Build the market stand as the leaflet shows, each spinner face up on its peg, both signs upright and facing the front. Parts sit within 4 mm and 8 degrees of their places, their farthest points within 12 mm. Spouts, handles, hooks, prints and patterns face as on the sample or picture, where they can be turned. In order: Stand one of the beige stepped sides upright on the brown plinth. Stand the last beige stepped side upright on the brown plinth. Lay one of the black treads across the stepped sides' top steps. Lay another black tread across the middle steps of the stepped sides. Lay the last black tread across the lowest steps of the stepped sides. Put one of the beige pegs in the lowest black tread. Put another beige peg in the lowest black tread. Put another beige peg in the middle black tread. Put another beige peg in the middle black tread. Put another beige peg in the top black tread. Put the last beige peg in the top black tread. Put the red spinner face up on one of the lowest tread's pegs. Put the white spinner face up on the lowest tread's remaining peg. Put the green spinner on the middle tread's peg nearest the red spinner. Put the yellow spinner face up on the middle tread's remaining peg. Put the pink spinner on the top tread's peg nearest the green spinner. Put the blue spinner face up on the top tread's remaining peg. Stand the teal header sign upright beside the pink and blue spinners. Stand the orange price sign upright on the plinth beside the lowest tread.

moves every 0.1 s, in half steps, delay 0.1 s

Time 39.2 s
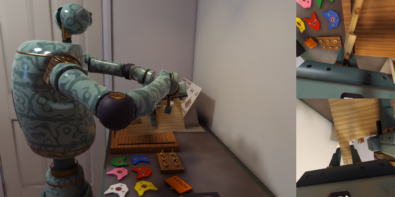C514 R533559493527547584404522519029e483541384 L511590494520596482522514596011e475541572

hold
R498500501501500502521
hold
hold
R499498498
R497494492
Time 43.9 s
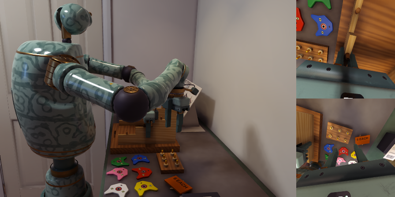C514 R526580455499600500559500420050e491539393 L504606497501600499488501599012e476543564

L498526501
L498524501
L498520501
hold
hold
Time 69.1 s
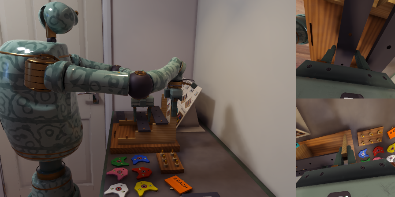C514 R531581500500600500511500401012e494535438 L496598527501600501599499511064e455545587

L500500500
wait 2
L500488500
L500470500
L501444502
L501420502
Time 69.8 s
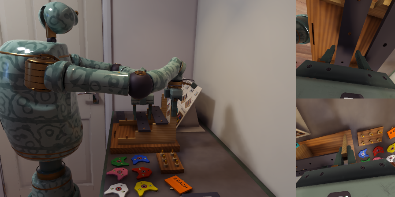C514 R531581500500600500511500401012e494534438 L496594527501600501599499511063e455543587

L500398500
L498382501
L496378509
L492384521e490422511
L479410549
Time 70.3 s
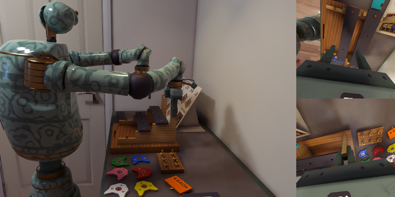C514 R531581500500600500511500401012e494534438 L495565529501600501599499511063e456523588

L464440577501498502500
L452470601
L446490612
L444500618499498503500
L444502618
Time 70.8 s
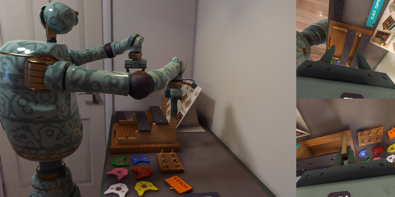C514 R531581500500600500511500401012e494535438 L484553552501600501599499512063e443514605

L444502618501498502500
L443502616
L444502618501498502500e397526553
L444504618e397528543
L447512614501498502500e398522533
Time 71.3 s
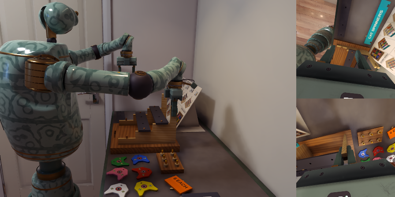C514 R531581500500600500511500401012e494535438 L469553582501600500599499514063e416518624

L448520606
L460540582
L474558556503498501500
L487576532
L492586514
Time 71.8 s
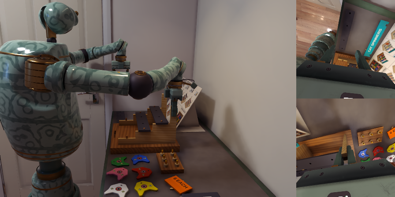C514 R531581500500600500511500401012e494535438 L459563604501600500599499516063e394524630

L496590505
L499590503
L500590500
L500590500
L500590500
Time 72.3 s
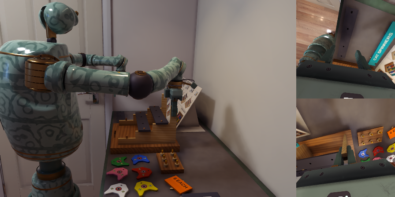C514 R531581500500600500511500401012e494535438 L459587605500600501599500516063e391531630

L500590500
L500586500
L500580500
L500560500
L499540498
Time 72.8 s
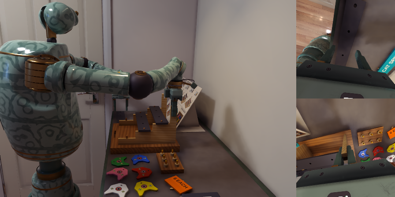C514 R531581500500600500511500401012e494535438 L459610605500600501599500515063e392537629

L500518500
L500506500
hold
hold
L500508500500500500508
L500518500
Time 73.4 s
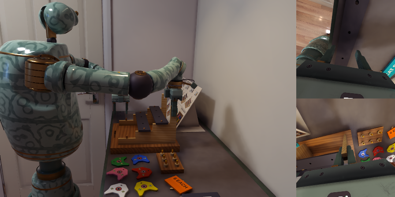C514 R531581500500600500511500401012e494535438 L459614605501600501599499515063e393539629

L500528500
L500532500
L500530500
L500522500
L500512500
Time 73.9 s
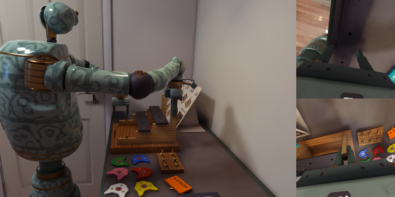C514 R531581500500600500511500401012e494535438 L459620605500600501599499515071e394542628

hold
hold
hold
L500500500500500500460
L500500500500500500460
L500500500500500500460
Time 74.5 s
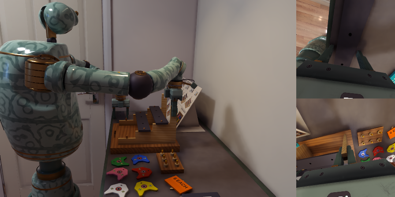C514 R531581500500600500511500401012e494535438 L459622605501600501599499515069e395542628

L500498500500500500490
L500490500500500500490
L500476500500500500490
L502458499
L503438501
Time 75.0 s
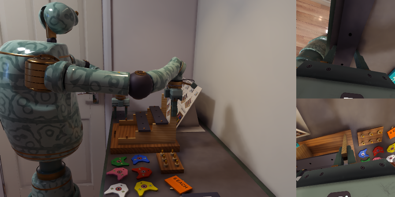C514 R531581500500600500511500401012e494535438 L459620605501600501599499515054e394542628

L504420491
L508408471498500501500
L515420441e531478500
L522446408498502501500e560492493
L526468384
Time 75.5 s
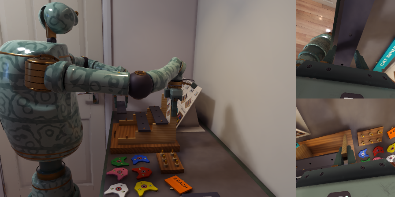C514 R531581500500600500511500401012e494535438 L460600599501600501599499516054e395536629

L527484374500502500500
L528492371500502500500
L529494370
L528494371498502501500
L528492371
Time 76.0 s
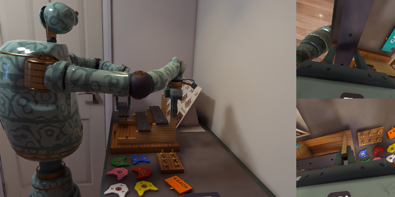C514 R531581500500600500511500401012e494535438 L467595566500600501599499514054e421538621

L527494374499502498500
L529494373499502498500
L525502385497502499500
L521516409
L513528442497502499500
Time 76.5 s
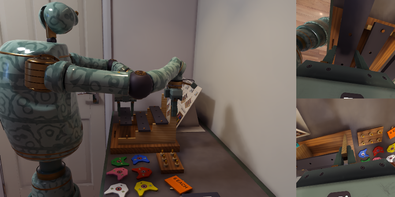C514 R531581500500600500511500401012e494534438 L474594533500600501599499512054e448538600

L506534472
L502528492
hold
hold
hold
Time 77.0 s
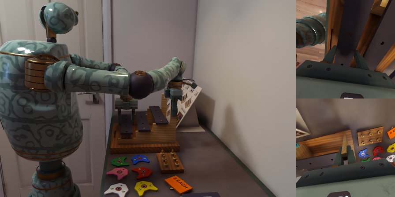C514 R531581500500600500511500401012e494535438 L476601525501600500599499511054e452543593

L503506501502500499500
L503514501e498516497
L501518502
L501516502
R499508498 L501518502
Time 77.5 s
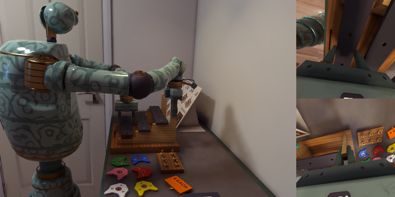C514 R531581500500600500511500401012e494535438 L476604525501600501599499511054e451545592

R501510497 L501524502
R501510497501500502500 L501526502
R501510497 L501524502
L502520503
L502518503
R500508500 L501510502
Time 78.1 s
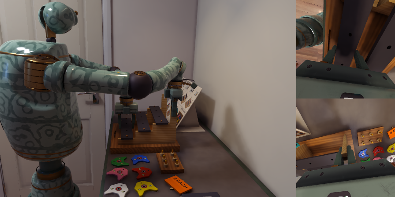C514 R531581500500600501511501401012e494535438 L476607525501600501599499511054e450548592

R499506503498500501500 L501502502
hold
L501500502
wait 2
L501502502503500501510
L501502502503500501509
